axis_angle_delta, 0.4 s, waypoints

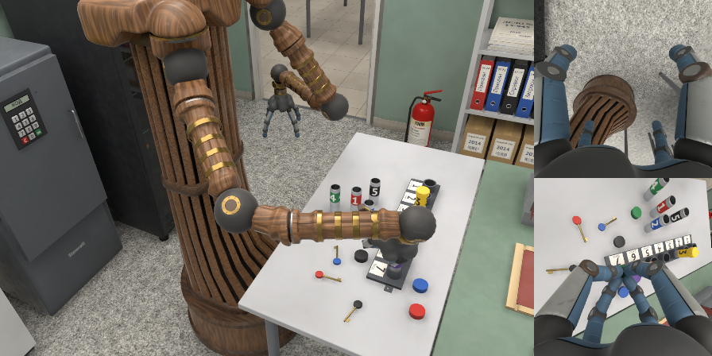R 686 -250 990, -34 48 -81, 82 58 0, 7, tips 0 -14 175, 16 0 177, 0 13 176, -14 -1 176. L -49 550 751, 0 0 -100, 38 93 0, 195, tips 0 110 179, 110 0 179, 0 -110 179, -110 0 179. Base. Camera 880 -1167 1937, -41 68 -61, 88 47 -6

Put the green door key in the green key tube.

right position: -4.9 5.4 1.3; rotation: -0.05 0.73 -0.68 35.5; gripper: 0.0; thumb: 0.0 1.9 -1.3; index: -3.3 0.0 -2.5; middle: 0.0 -3.1 -2.4; ring: 3.1 0.1 -2.4
left position: 0.0 0.0 0.0
base: 0.0 0.0 0.0
